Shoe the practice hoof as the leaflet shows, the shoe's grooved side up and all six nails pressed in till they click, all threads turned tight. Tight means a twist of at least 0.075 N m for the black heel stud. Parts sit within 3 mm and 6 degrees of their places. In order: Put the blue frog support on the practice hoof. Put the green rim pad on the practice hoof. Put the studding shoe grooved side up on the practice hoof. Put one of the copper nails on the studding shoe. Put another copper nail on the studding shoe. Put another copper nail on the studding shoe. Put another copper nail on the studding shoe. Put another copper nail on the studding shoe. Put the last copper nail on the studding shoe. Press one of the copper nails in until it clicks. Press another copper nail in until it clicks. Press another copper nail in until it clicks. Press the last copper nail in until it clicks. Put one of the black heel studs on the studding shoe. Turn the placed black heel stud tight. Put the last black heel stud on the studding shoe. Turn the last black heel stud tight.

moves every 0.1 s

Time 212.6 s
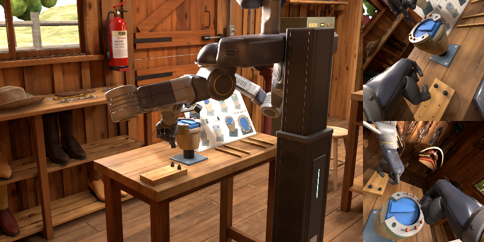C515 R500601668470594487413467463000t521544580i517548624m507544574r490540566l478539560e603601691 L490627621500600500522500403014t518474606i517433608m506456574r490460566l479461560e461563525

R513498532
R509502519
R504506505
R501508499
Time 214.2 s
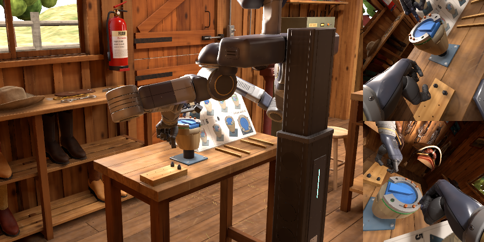C515 R503607677468594487413465464000t521544580i517549625m507544574r490540566l478539560e608605687 L490628621500600500522500403014t518474606i517433608m506456574r490460566l479461560e461563526

R501493500i500498499e498490509 L500522501
R508479501501501498500 L500529500
R520469502502504499500 L501530498
R537478504504507498500 L502525498
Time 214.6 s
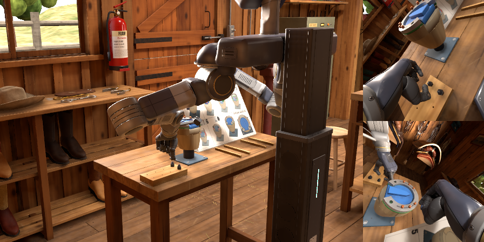C515 R509599678470595491411469466000t521544580i517547624m507544574r490540566l478539560e610600691 L489641622500600500522500403014t518474606i517433608m506456574r490460566l479461560e463573525

R550492507506509497500i500501501 L502520499
R555499509506510497500e541506482 L501516499
R555500510506510496500 L501512500
R554501510506510496500 L501506500
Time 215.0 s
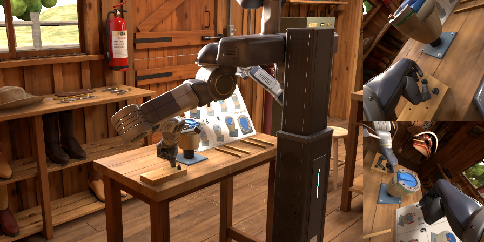C515 R533598684474597505405476478000t521544580i517548625m507544574r490540566l478539560e627603684 L490647622500600500522500403014t518474606i517433608m506456574r490460566l479461560e466578524

R553501510506510496500
R552500509506510496500 L500500499
R549500508506509496500e527504471
R538501506504507497500e521502476
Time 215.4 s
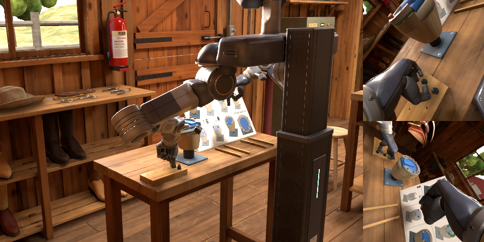C515 R555598689480597517402482491000t521544580i517548625m507544574r490540566l478539560e641607670 L490647621500600500522500403014t518474606i517433608m506456574r490460566l479461560e466578524

R525501504502504498500
R513500502501502498500
hold
hold
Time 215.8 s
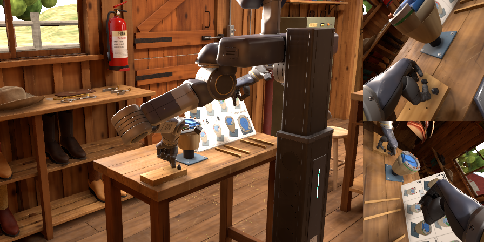C515 R559598690483597519402484493000t521544580i517548625m507544574r490540566l478539560e644607666 L490647621500600500522500403014t518474606i517433608m506456574r490460566l479461560e466578524

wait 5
L501499499
hold
hold
hold
Lt500495500i501505500
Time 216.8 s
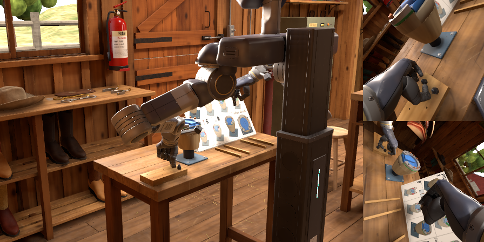C515 R560598690483597518402484493000t521544580i517548625m507544574r490540566l478539560e644607666 L490647621500600500522500403014t518473606i517433608m506456574r490460566l479461560e466578524

hold
Li500505500
Lt500498500i500505500
Lt499503500i500505500
